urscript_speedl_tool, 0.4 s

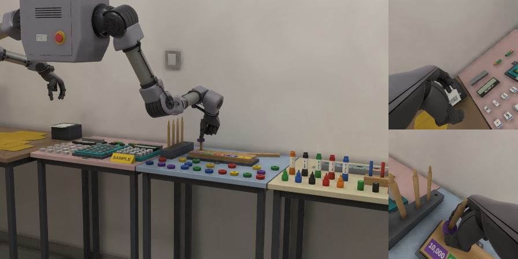R 40 439 2315, -29 96 3, 24 5 97, 17, tips 15 24 124, 22 69 125, 5 45 63, -12 43 56, -28 40 52. L -683 283 2562, 0 100 0, -47 0 -88, 48, tips 15 -15 124, 23 -78 125, 5 -78 125, -11 -40 66, -27 -38 59. Base. Camera 526, 0 17 99, 100 -1 0

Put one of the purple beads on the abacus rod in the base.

speedl(in_tool([-0.024, 0.005, 0.081, 0.00, 0.00, 0.00]), a=5) # right
rq_move(251) # right
set_thumb([-0.003, -0.016, 0.002]) # right
set_index([0.003, 0.015, 0.003]) # right
set_middle([0.000, 0.000, 0.000]) # right
set_ring([0.000, 0.000, 0.000]) # right
set_little([0.000, 0.000, 0.000]) # right
speedl(in_tool([0.000, 0.000, 0.000, 0.00, 0.00, 0.00]), a=5) # left
rq_move(128) # left
set_thumb([0.000, 0.000, 0.000]) # left
set_index([0.000, 0.000, 0.000]) # left
set_middle([0.000, 0.000, 0.000]) # left
set_ring([0.000, 0.000, 0.000]) # left
set_little([0.000, 0.000, 0.000]) # left
set_base([0.000, 0.000, 0.000])
